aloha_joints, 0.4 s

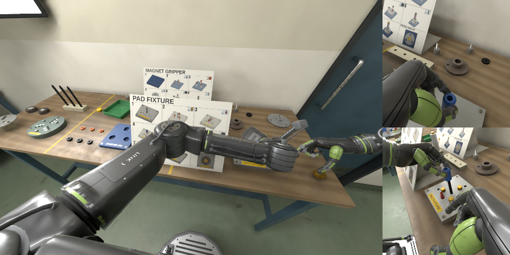R joints 44 58 -25 64 117 -103 -26, 426 -368 1015, -52 52 -68, 70 71 0, 40, tips 15 9 124, 15 84 125, 7 43 74, -10 40 66, -21 39 59. L joints 78 -16 -91 79 22 -97 151, 510 -206 1019, 51 -46 -73, -70 -71 -4, 9, tips 16 -29 124, 15 -62 126, 6 -45 63, -11 -43 56, -22 -41 51. Torso joints 457. Base. Head 10 44. Camera 105 10 1431, 71 13 -69, 17 -98 0
[1.362, -0.274, -1.591, 1.382, 0.390, -1.700, 2.632, 0.10, 0.016, -0.029, 0.124, 0.015, -0.062, 0.126, 0.006, -0.045, 0.063, -0.011, -0.043, 0.056, -0.022, -0.041, 0.051, 0.766, 1.008, -0.441, 1.126, 2.048, -1.790, -0.453, 0.42, 0.015, 0.009, 0.124, 0.015, 0.084, 0.125, 0.007, 0.043, 0.074, -0.010, 0.040, 0.066, -0.021, 0.039, 0.059, 0.457, 0.000, 0.000, 0.000, 0.175, 0.760]

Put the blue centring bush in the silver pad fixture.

[1.303, -0.277, -1.604, 1.359, 0.333, -1.680, 2.635, 0.00, 0.017, -0.040, 0.121, 0.017, -0.050, 0.122, 0.006, -0.045, 0.063, -0.011, -0.043, 0.056, -0.021, -0.041, 0.051, 0.766, 1.008, -0.441, 1.126, 2.048, -1.789, -0.453, 0.41, 0.015, 0.009, 0.124, 0.015, 0.084, 0.126, 0.007, 0.043, 0.073, -0.010, 0.040, 0.066, -0.021, 0.039, 0.060, 0.457, 0.000, 0.000, 0.000, 0.174, 0.760]
